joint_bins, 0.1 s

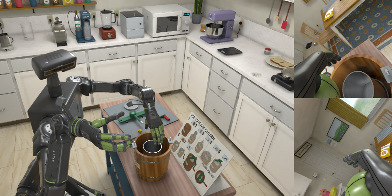R joints 55 67 13 128 38 -90 127, 408 -438 1454, 95 26 15, 27 -96 -4, 96, tips 15 -12 123, 21 106 124, 4 106 125, -13 107 122, -28 104 102. L joints 77 22 -63 93 78 -74 -1, 496 -26 1060, 1 -1 -100, -40 92 -1, 96, tips 15 21 118, 21 -114 119, 4 -115 120, -13 -116 116, -28 -111 97. Torso joints 452. Base. Camera 489 -1047 1946, -1 84 -54, 100 3 1

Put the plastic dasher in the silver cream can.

128 128 128 128 128 128 128 255 128 128 128 128 128 128 128 128 128 128 128 128 128 128 128 127 130 128 130 128 129 128 255 128 124 130 128 132 130 128 132 130 128 133 130 128 134 132 128 128 128 128
